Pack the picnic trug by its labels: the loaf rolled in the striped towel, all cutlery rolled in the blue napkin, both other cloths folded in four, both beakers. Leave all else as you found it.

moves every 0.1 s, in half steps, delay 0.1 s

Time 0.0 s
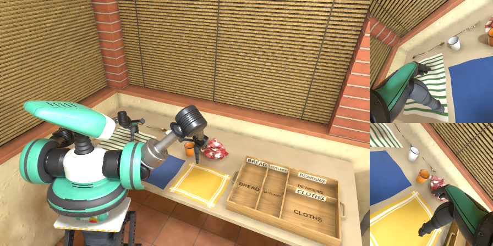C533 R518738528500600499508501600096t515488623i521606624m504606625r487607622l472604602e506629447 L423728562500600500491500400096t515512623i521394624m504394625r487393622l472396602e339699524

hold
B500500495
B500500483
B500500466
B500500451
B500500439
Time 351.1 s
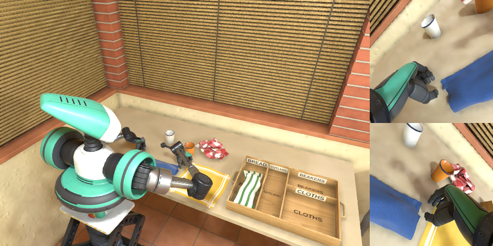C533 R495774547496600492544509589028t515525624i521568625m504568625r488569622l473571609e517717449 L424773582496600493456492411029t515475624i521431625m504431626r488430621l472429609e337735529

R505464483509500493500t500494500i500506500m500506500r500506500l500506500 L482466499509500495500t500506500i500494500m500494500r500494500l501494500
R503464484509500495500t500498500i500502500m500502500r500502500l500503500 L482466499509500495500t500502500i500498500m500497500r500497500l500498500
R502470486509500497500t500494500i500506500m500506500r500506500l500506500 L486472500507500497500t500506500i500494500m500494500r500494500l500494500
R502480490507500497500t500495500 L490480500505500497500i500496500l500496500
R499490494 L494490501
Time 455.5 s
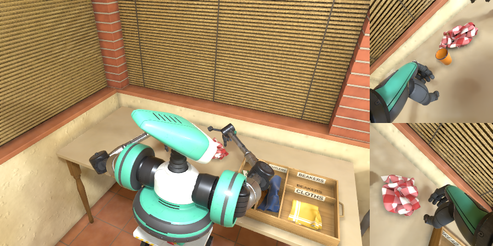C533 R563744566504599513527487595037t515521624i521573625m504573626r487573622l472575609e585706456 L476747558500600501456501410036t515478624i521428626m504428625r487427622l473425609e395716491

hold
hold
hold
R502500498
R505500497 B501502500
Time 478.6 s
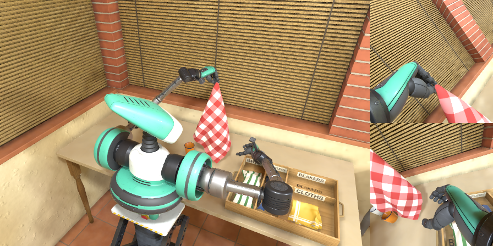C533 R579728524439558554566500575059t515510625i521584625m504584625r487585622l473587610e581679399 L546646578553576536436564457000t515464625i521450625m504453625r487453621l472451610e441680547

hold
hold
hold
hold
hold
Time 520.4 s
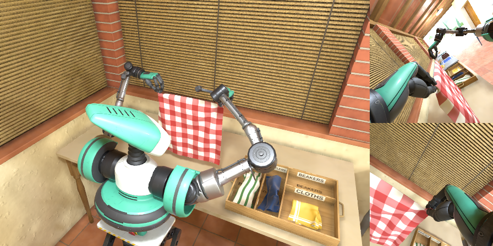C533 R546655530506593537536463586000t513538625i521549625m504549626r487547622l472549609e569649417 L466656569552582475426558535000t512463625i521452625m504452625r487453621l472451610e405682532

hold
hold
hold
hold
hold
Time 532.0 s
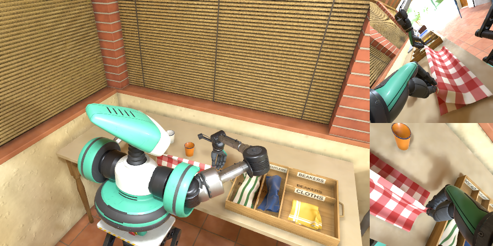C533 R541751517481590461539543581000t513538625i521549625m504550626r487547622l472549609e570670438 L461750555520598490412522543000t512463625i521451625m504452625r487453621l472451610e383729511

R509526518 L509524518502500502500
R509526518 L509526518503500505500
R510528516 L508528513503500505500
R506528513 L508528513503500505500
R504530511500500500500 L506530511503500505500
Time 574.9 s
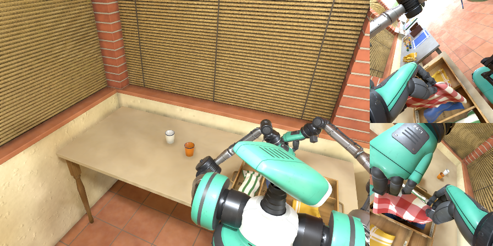C533 R624702486500600500410500544000t516537623i521556624m504547625r487547622l472550609e672666400 L609702457500600500410500545000t514465625i521451625m504449625r487453622l472451609e528709470

hold
hold
hold
hold
hold
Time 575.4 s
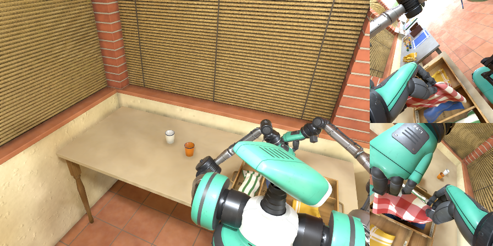C533 R624702486500600500410500544000t516537623i521556624m504547625r487547622l472550609e672666400 L609702457500600500410500545000t514465625i521451625m504449625r487453622l472451609e528709470

hold
hold
hold
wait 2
R496506501 L496506501
R493514505 L493514505
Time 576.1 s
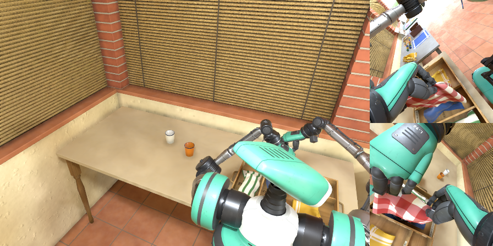C533 R624702486500600500410500544000t516537623i521556624m504547625r487547622l472550609e672666400 L609702457500600500410500545000t514465625i521451625m504449625r487453622l472451609e528709470

R489522508 L491522509
R486526510 L488526510
R484532510 L484530510
R484534512 L484534510
R488536510 L489536508500498500500
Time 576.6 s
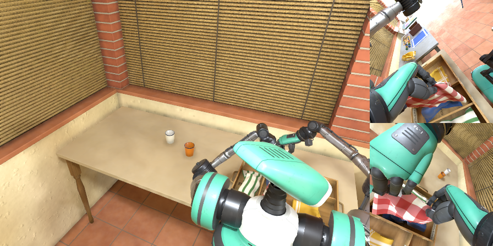C533 R620710489500600500410500544000t516537623i521556624m504547625r487547622l472550609e670670403 L606710460500600500410500545000t514465625i521451625m504449625r487453622l472451609e522714468

R495536505 L493538507
R500536500 L500538500
R507536495e507508495 L507536497
R515532492 L516532490
R524526490 L524526488
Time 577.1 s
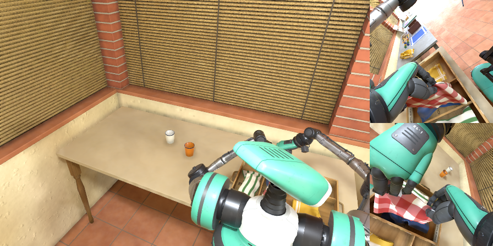C533 R620719489500600500410500544000t516537623i521556624m504547625r487547622l472550609e671673403 L606719460500600500410500544000t514465625i521451625m504449625r487453622l472451609e518718466

R531520485 L531520485
R535514481 L535514483
R537510482 L535512481
R535510481 L535512481
R535512481 L535510481
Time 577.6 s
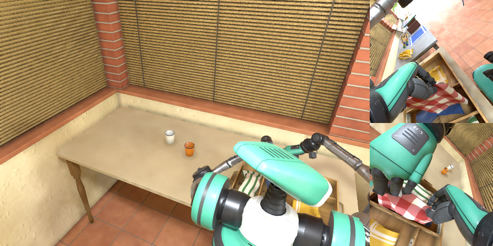C533 R628724485500600500410500544000t516537623i521556624m504547625r487547622l472550609e676676398 L614724456500600500410500544000t514465625i521451625m504449625r487453622l472451609e524720465

R535512481 L535512481
R535512481 L535514481
R535514483e513502480 L535514481
R535518483 L533516483
R533518483 L531518483
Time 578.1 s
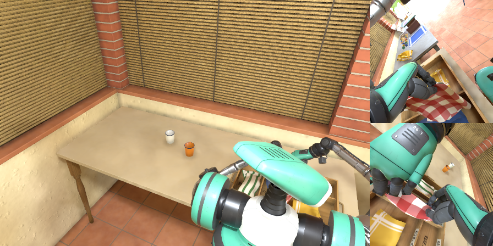C533 R638727481500600500410500544000t516537623i521556624m504547625r487547622l472550609e680678392 L624727451500600500410500544000t514465625i521451625m504449625r487453622l472451609e531721463

R531520483 L531520483
R531522485 L531522483
R531522485 L531522485
R533522485500500498500 L531522485
R531522483 L533522483
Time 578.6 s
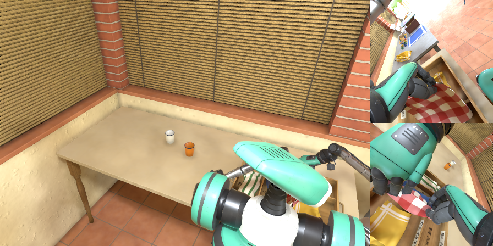C533 R646733476500600500410500544000t516537623i521556624m504547625r487547622l472550609e683681387 L632733447500600500410500544000t514465625i521451625m504449625r487453622l472451609e537722461

R531522483 L531522483
R531522485e506504485 L531522483
R533522485e506504485 L531522485
R531522485e506506485 L531522485
R531526483e507510483 L531524485
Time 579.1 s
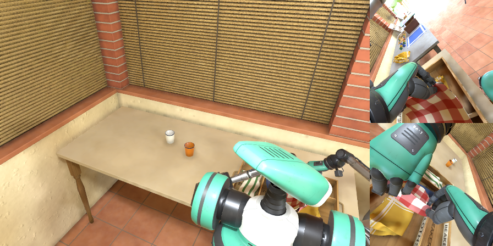C533 R655740472500600500410500544000t516537623i521556624m504547625r487547622l472550609e685683382 L641740443500600500410500544000t514465625i521451625m504449625r487453622l472451609e544723458

R531524485 L529524484
R528526486 L529526484
R528526486 L527528486
R528528486 L527528486
R527530486 L524528488
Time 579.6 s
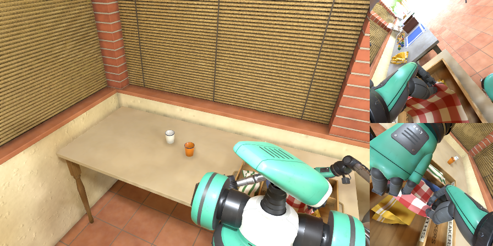C533 R662746469500600500410500544000t516537623i521556624m504547625r487547622l472550609e687686379 L648746439500600500410500544000t514465625i521451625m504449625r487453622l472451609e548724455

R524530488 L525528486
R524528488 L524528488
R522526489 L522526489
R518522491 L518522491
R515518492 L516520490e508496499
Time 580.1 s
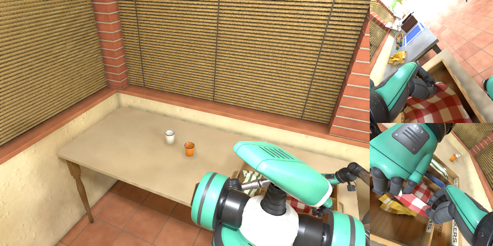C533 R669754465500600500410500544000t516537623i521556624m504547625r487547622l472550609e687689376 L654754436500600500410500544000t514465625i521451625m504449625r487453622l472451609e553725451

R511514494 L513514494e505490507
R509510495 L509510497e503490507
Le501494504
hold
hold
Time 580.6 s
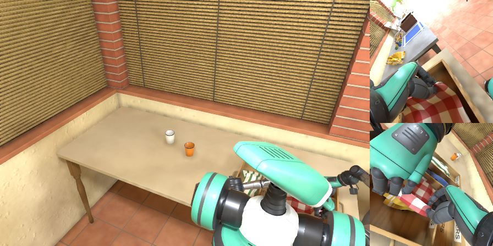C533 R671756464500600500410500544000t516537623i521556624m504547625r487547622l472550609e687691376 L657757435500600500410500544000t514465625i521451625m504449625r487453622l472451609e554723452

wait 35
Lt502488497
hold
hold
hold
hold
hold
hold
hold
hold
hold
hold
hold
hold
hold
hold
R500502498 L500502498
R503506496 L503506496
R505508495 L505508495e504494503
R507508495 L507508495e503492505
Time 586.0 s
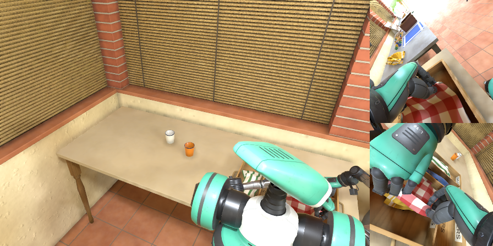C533 R671757464500600500410500544000t516537623i521556624m504547625r487547622l472550609e687691375 L657757435500600500410500544000t514465625i522451625m504449625r487453622l472451609e554723451

R507508497e500496500 L507508497e504494503
R507508497 L505510495e504498499
R507508497 L505508495e502496498
R505510495 L505508495e504496501
R505510495 L505508495498500500500e504498501
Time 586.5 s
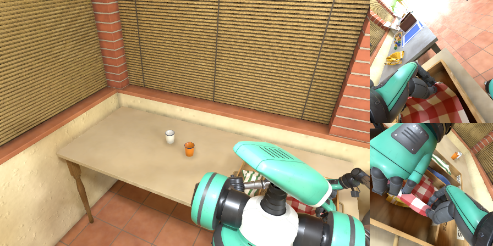C533 R673760463500600500410500544000t516537623i521556624m504547625r487547622l472550609e687691375 L659760433500600500410500544000t514465625i522451625m504449625r487453622l472451609e556721452

R505510495 L505510495e504498499
R507508495 L505508497e504496499
R505508495 L505508497e504496499
R505508495 L505508495e504498499
R505508497 L505508495e504498499
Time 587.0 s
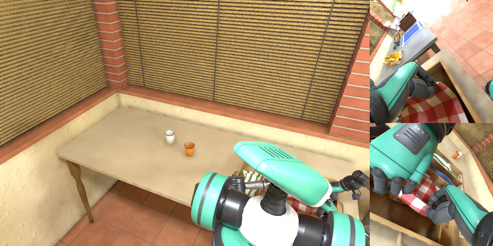C533 R674762462500600500410500544000t516537623i521556624m504547625r487547622l472550609e687692375 L660762432500600499410500544000t514465625i522451625m504449625r487453622l472451609e556721452

R505510497 L505510495e504498499
R505510497 L505510497e504498499
R505510497 L505510497e504498499
R505510497 L505510497e504498501
R503510496 L503510496e504498501
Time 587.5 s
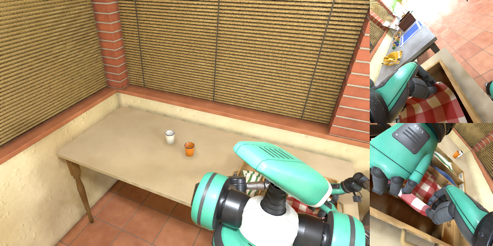C533 R676765461500600500410500544000t516537623i521556624m504547625r487547622l472550609e687693374 L662765431500600499410500544000t514465625i522451625m504449625r487453622l472451609e558720451

R505508497 L503510496e502498498
R505508497 L505508497e504498499
R503510496 L505510497e504498499
R503512496 L503510496e504496501
R505508497 L503508496e504492501
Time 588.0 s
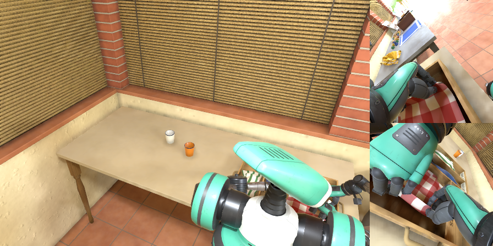C533 R677768460500600500410500544000t516537623i521556624m504547625r487547622l472550609e687694374 L663768431500600499410500544000t514465625i522451625m504449625r487453622l472451609e559720451

R502506498
L500502498
hold
L500500500
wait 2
R500498498
L500498498
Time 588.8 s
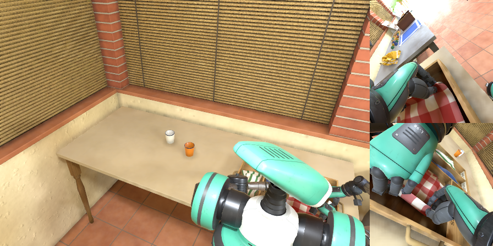C533 R677769460500600500410500544000t516537623i521556624m504547625r487547622l472550609e687694374 L663769430500600499410500544000t514465625i522451625m504449625r487453622l472451609e559719451

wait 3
Rt499501500m500500499r500502500l500501500 Lt502490497i499504499m500501499r500499500l500499500
Rt499498501i500504501m500507501r500508500l498507500 Lt501497498i500495501m500495500r500492500l499493501
Rt499493501i500507501m500514500r499516500l500514500 Lt501504499i500487500m500489500r500486500l499483501
Rt499492501i500508501r500513500l501516500 Lt501507499i500485501m500488500r500485500l500483500
Rm500512500r501508499l502508500 Li500486500m500491500r501490500
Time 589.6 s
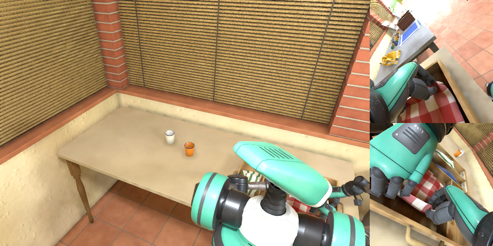C533 R677769459500600500410500544014t515531624i521563625m504558625r487560622l472562610e687694374 L663769430500600499410500544012t515467624i521441626m504439625r487440622l471437610e559719451

R500498500r501506500l501506500 Li500493499r501494500l501495499
Lr500497500
hold
hold
hold
R500492500 L500490500
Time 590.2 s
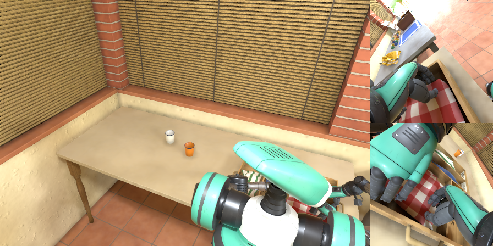C533 R677769459500600500410500544022t515528624i521565625m504565626r488566622l473568610e687694374 L663769430500600499410500544022t515472624i521434625m504435625r487434622l472432609e559719451

R500482500i500501500m500501500 L500480500e502482512
R500472500 L500472500e503470521
R498468500t500499500r500501500l500501500 L500468502m500499500r500499500e502464523
R498464500 L500466502e503462521
R498464500 L500464500t500501500e503458519
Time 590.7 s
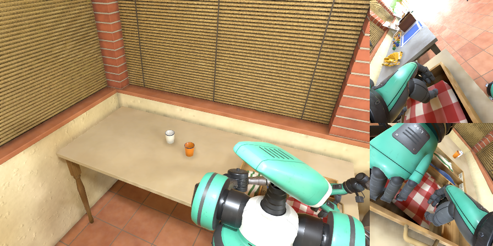C533 R677762460500600500410500544023t515528624i521566625m504566626r488566622l473568610e688692373 L663762430500600500410500544023t515472624i521434625m504434625r487433622l472432609e560712456

R500466498 L498466500502500500500e501458518
R500468500 L498466500e501460516
R500474500500498502500 L500472500e502472511
R500480500 L500480500
R500488500500500500500 L500490500
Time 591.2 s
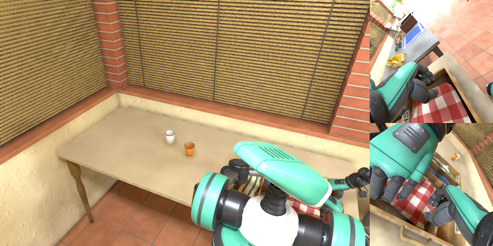C533 R677755460500600500410500543023t515527624i521566625m504566626r488567622l473569610e689689372 L663755430500600500410500544024t515473624i521434625m504434625r487433622l472432609e560703459

hold
hold
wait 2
R498492502500502500500t500499500i500501500m500501500r500501500l500501500 L493492509500498500500t500501500i500498500m500499500r500499500l500498500
R495484505500504500500t500497500i500503500m500503500r500503500l500503500 L483484520500494500500t500503500i500496500m500497500r500497500l500496500
R495474507500506500500 L473474532500492500500
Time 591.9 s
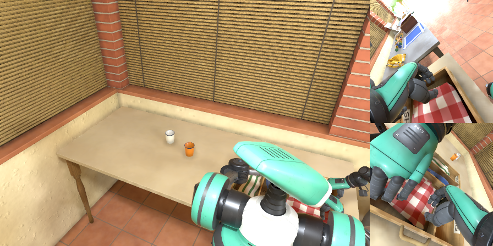C533 R677753460500600500411500545024t515527624i521566625m504567626r488567622l473569610e689688371 L662753432500600500410500543025t515473624i521433625m504433625r487433622l472431609e558703460

R493470509500508500500 L467468539500492500500t500503500i500497500m500497500r500497500
R492464511500510500500t500497500i500503500m500503500r500503500l500503500 L463462545498490500500t500503500i500497500m500497500r500497500l500497500
R492462513500510500500 L460460548498490500500t500503500m500497500
R492462515500510500500t500496500i500504500m500504500r500504500l500504500 L457460552500490500500t500504500i500497500m500496500r500496500l500496500
R490464515500512500500t500498500i500502500m500502500r500502500l500502500 L455464554500490502500e451478527
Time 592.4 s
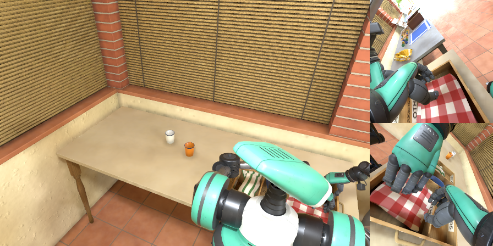C533 R675745463500600500414500551033t515523624i521571625m504571626r488572622l472574610e689686371 L653744443501600500406501535034t515478624i521428625m504428625r487428622l472426609e547700468

R487468516500512500500t500496500i500504500m500504500r500504500l500504500 L455468556500488502500t500504500i500496500m500497500r500496500l501496500
R487472516500514500500i500502500m500502500r500502500l500502500 L455474556500486502500m500498500
R485474520500514500500t500495500i500504500m500504500r500504500l500504500e499482508 L454478558500486500500t500504500i500496500m500497500r500497500l500497500
R483478520500514500500t500498500i500502500m500502500r500502500l500502500 L454482560500486500500
R482480522500514500500t500496500i500504500m500504500r500504500l500504500 L454484562500486500500t501504500i500497500m500496500r500497500l500497500
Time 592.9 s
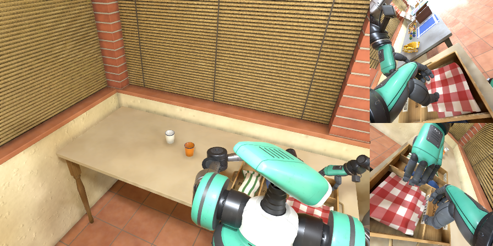C533 R672737467500600500421500561043t515518624i521576625m504576626r488576622l472578610e689682372 L641737457501600500403501524044t514483624i521423625m504424626r487423622l473421609e533696473

R480484521500514500500t500498500i500502500m500502500r500502500l500502500 L454484562500484500500
R482484523500516500500t500496500i500504500m500504500r500504500l500504500 L454484562500484502500t500503500i500497500m500496500r500496500l500496500
R482484522500516500500t500498500i500502500m500502500r500502500l500502500 L454484562500486502500l500498500e455486505
R482484522502514500500t500496500i500504500m500504499r500504500l500504500 L457486556500488500500t500503500i500497500m500497499r500497500l500497500e457486503
R483486520502512500500t500498500i500502500m500502499r500502500l500501500 L459486552500488500500m500498500
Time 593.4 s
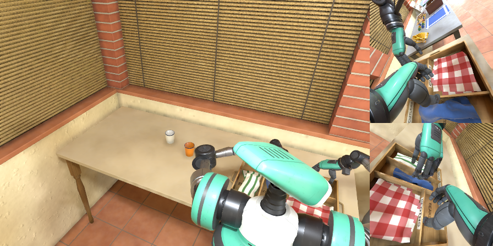C533 R668734473500600499429501571051t515514624i521580625m504580626r488581622l472583610e688680374 L630734472500600500401500512052t515487624i521420625m504419626r487419622l472417609e523695474

R485490516500510500500t500496500i500503500m500503500r500503500l500503500 L465490545500488500500t500503500i500497500m500498500r500498500l500497500
R490490513500510500500 L469490540500490500500r500498500
R492492511i499502500m500502500r500502500 L477492529500494500500t500502500m500499500
R495494507500504500500 L485494520500496502500m500499500
R497496504i500501500 L492496511
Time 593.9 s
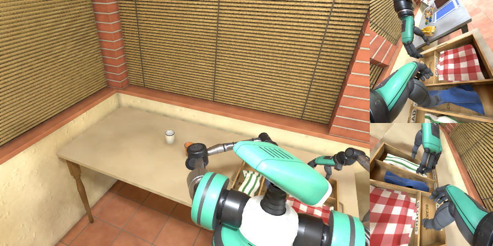C533 R664731477500600500436500577059t514510624i521583625m504584625r488584622l472587610e687678377 L621731483501600500400501503058t515490624i521417625m504417625r487416622l472413609e514693474

R498498500500502500500 L497498504500498500500
hold
hold
R493502507500502500500t500499500i500501500m501501500r500501500l500501500 L494502513500498500500t500501500i500498500m500499500r500498500l500499500
R484506514500506500500t500497500i500502500m501502500r500503500l500503499 L487506528500494500500t500502500m500498500l500498500
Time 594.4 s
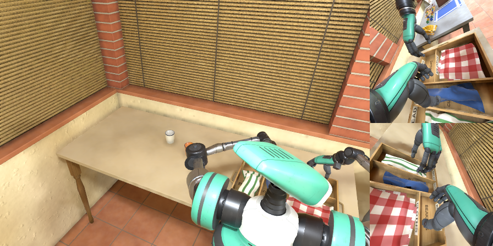C533 R664731477500600500437500578060t515510624i521584625m504584625r488585622l472587610e687678377 L620731485500600500400500501059t515491624i521416625m504416625r487416622l472413609e514693474

R472510522500510500500i500503500m500503500 L479508543500490500500t500503500i499497500m500497500r500497500l500497500
R465510527500514500500 L475510553500486500500t500502500m500498500l500499500
R459512532502516500500t501496500i500504500m500504500r500503500l500503499 L470514562500484500500t500504500i500496500m500496500r500496500l500497499
R456514534502518500500t501498500i500502500m500502500l501500500e487490528 L467516568500482500500t500502500i500498500m500498500r501498500l500499500
R454516533500518500500t500495500i500504500m500504500r500505500l501502500e485488532 L467514570502482500500t500505500i500495500m500495500r501495500l500495498
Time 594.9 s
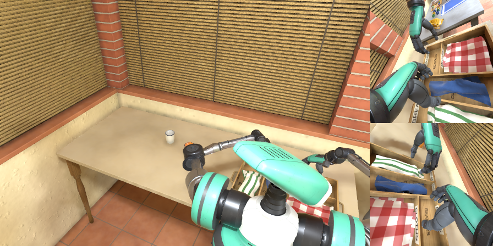C533 R656734484500600500446500584068t515505624i521588625m504589625r488589622l472590608e685677383 L614734498500600499400500490067t515494624i521412625m504412625r487411622l472410609e509694474

R454514533500518500500t500498500i500502500m500502500r500502500l501500500e483490534 L466514572502482500500t500502500i500498500m500498500r500498500l500498499e486496500
R454514535500518500500t500495500i500505500m500505500r500505500l500504499e480492535 L466514572500482500500t500505500i500495500m500495500r500495500l500495498
R454514535502518500500t500498500i500502500m500502500r500502500e478490537 L466514572500482500500t500502500i500499500m500498500r500499500l500498499
R456516536502518500500t500495500i500505500m500505500r500505500l499506498e476490537 L467516570502482500500t500506500i500495500m500495500r500495500l500496498
R456516534502518500500t500498500i500502500m500502500r500502500l500503499 L467516570502482500500t500502500i500498500m500498500r500498500l500499500
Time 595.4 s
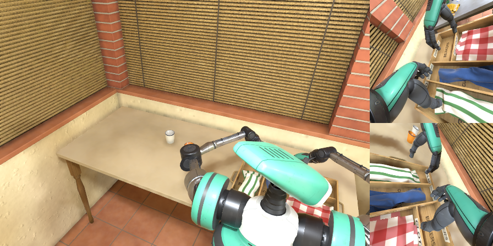C533 R644738493500600500461500592077t515501624i521593625m504593625r488594622l472594607e679675393 L605738516500600499403500474077t515499624i521407625m504407625r488407622l472406607e507694473

R454514533500518500500t500494500i500505500m500506500r500505500l500505498 L466514572502482500500t500506500i500494500m500494500r500494499l500497499
R454514533500516500500t500498500i500502500m500502500r500502500l500502499 L467514570500484500500t500502500i500498500m500498500r500498499l500499500
R456512534500516500500t500495500i500505500m500505500r500505500l500504498 L469514566500484500500t500505500i500495500m500495500r500495500l500496498
R461514530500516500500t500498500i500502500m500502500r500503499l500502499 L472512560502484500500t500502500i500498500m500498500r500497500
R468512525502514500500t500496500i500504500m500504500r500504499l500504498e471496532 L475510553502486500500t500504500i500496500m500495500r500496500l500496498
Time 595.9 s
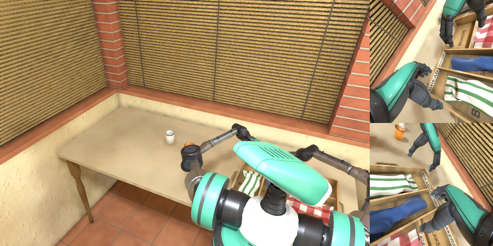C533 R632742502500600499476500597090t515494624i521600626m504599625r488600622l472599605e671674403 L596742534500600500409500459091t515506624i521400625m504401625r488400622l472402605e509695474

R473510520502510500500e474494526 L479508543502488500500i500498500m500497500
R479506517502508500500t500498499m500503500r500503500l500502499 L484506534500492500500t500502500i500498500m500497500r500497500l500497498
R484504512500506500500t500499500 L490504523500494500500
R491502505 L494502511r500499500
L497500504
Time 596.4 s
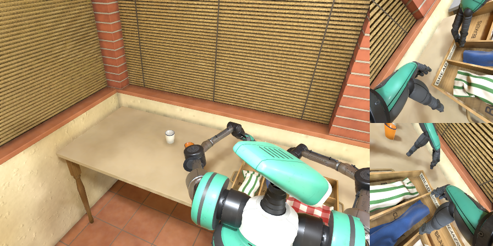C533 R626744506499600500484500599096t515491624i522603625m504603625r487604621l472602604e666674408 L592744544500600500412500452096t515509624i521397625m504397625r487396622l473400605e512695474

hold
hold
B500501500
R500500500 B501506500
B502513500
B502520500
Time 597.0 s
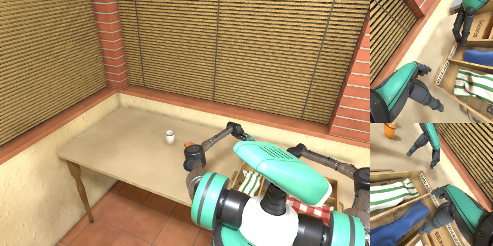C533 R626744507499600500484500599096t515491624i522603625m504603625r487604621l472602604e665673408 L591744544499600500412500452096t515509624i521397625m504397625r487396622l473401605e511695474

B503527501
B504534501
B505541500
B505546500
B506551501
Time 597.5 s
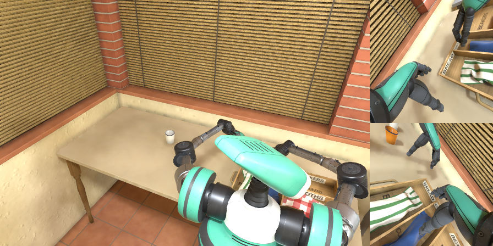C533 R611744516499600500484500599096t515491624i522603625m504603625r487604621l472602604e648674420 L576744554499600500412500452096t515509624i521397625m504397625r487396622l473401605e494695485

B507556501
B507561501
B507564501
B508566501
B508569501
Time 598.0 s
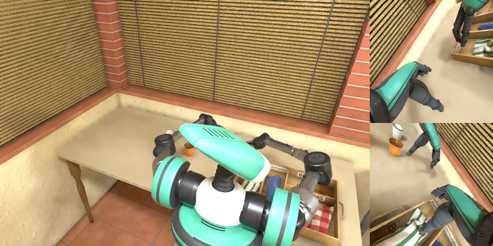C533 R584744534500600500483500599096t515491624i522603625m504603625r487604621l472602604e621674437 L549744571500600500413500451096t515509624i521397625m504397625r487396622l473401605e467695503

B508570501
B508570501
B509570501
B508569501
B508567501
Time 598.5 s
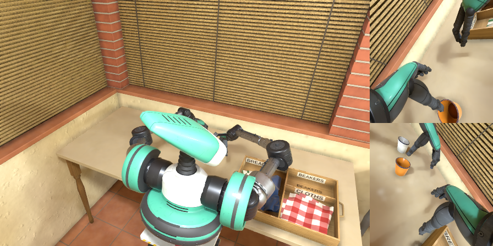C533 R552744554500600500483500599096t515491624i522603625m504603625r487604621l472602604e590674458 L518744591500600500413500451096t515509624i521397625m504397625r487396622l473401605e435695522

B507564501
B507561501
B507557501
B507553501
B506548501
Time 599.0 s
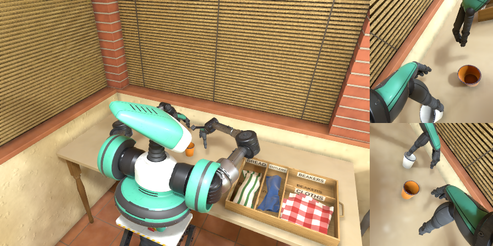C533 R527744570500600500483500599096t515491624i522603625m504603625r487604621l472602604e568674472 L492744607500600500413500451096t515509624i521397625m504397625r487396622l473401605e413695536

B505542501
B504536500
L503498496502500500500 B503529500
B502522500
B502515501
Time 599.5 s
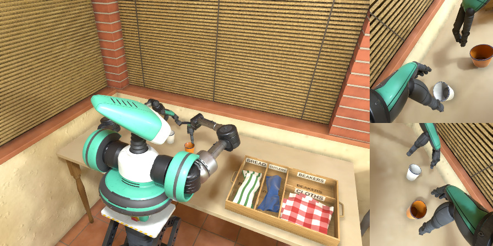C533 R507744582500600500483500598096t515491624i522603625m504603625r487604621l472602604e548674485 L472744619500600500413500451096t515509624i521397625m504397625r487396622l473401605e393695548

B501508500
hold
hold
hold
hold
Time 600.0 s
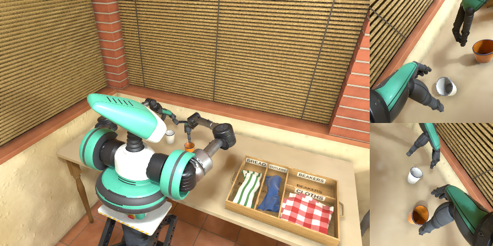C533 R505744584500600500483500598096t515491624i522603625m504603625r487604621l472602604e546674486 L471744621500600501413500451096t515509624i521397625m504397625r487396622l473401605e391695549

hold
R500504500r500499500 L500506500
R502510498t500501500m500499500 L504510499i500501500m500501500r500501500l499497499
R504516499 L506516499
R504520499500502500500t500502500r500499500l500499500 L506520499t500499500i500501500m500502500r500501500l499498499
